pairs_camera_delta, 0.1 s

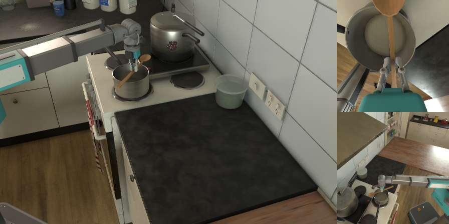R -155 -198 1531, 0 77 63, 92 24 -30, 9. Camera 952, 1 -78 -63

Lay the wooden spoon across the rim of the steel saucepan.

position x=-8 y=-20 z=+25 rotation rx=+0.0 ry=+2.6 rz=+2.0 grip=-9
